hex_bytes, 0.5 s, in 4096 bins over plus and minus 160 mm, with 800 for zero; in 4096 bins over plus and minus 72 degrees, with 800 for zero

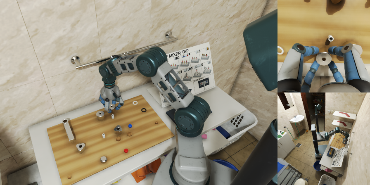R -139 874 852, 0 100 0, -96 0 26, 44, tips 0 -32 157, 31 0 157, 0 31 157, -31 0 158. Base. Camera 916, 1 67 74, 100 -2 0

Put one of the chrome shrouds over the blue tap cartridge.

800800800800800800DC58008C47B96CE8007798006D4779927800778800800800
